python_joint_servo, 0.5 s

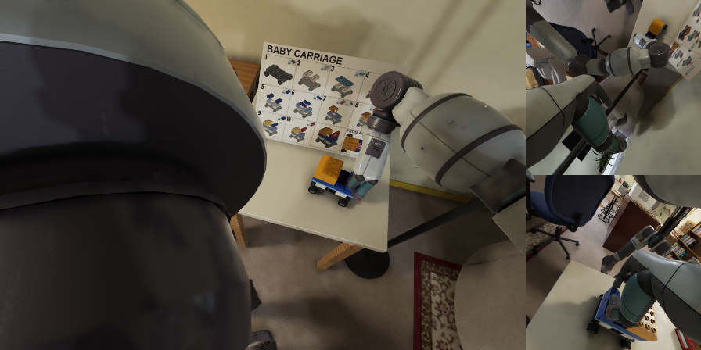R joints 93 -9 -99 73 103 -108 -134, 482 227 849, -5 -4 -100, -75 -66 6, 7, tips 24 39 133, 26 78 136, 9 55 79. L joints 21 131 19 121 -42 43 58, 613 270 1408, 90 -3 -44, 36 63 69, 53, tips 22 -8 153, 21 -108 154, 9 -54 93. Torso joints 496. Base. Head 67 62. Camera 130 60 1445, 18 44 -88, 92 -38 0
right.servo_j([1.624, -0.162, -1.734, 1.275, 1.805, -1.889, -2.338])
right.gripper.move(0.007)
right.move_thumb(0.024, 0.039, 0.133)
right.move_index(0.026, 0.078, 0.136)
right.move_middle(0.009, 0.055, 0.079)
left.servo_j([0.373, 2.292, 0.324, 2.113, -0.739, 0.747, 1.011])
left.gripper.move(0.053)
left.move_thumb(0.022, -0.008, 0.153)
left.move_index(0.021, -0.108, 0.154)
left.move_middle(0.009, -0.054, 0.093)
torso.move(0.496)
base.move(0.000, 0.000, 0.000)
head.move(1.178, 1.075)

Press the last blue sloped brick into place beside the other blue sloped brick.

right.servo_j([1.623, -0.163, -1.736, 1.270, 1.805, -1.889, -2.341])
right.gripper.move(0.012)
right.move_thumb(0.024, 0.035, 0.133)
right.move_index(0.026, 0.081, 0.136)
left.servo_j([0.373, 2.291, 0.325, 2.112, -0.738, 0.748, 1.010])
left.move_index(0.021, -0.109, 0.154)
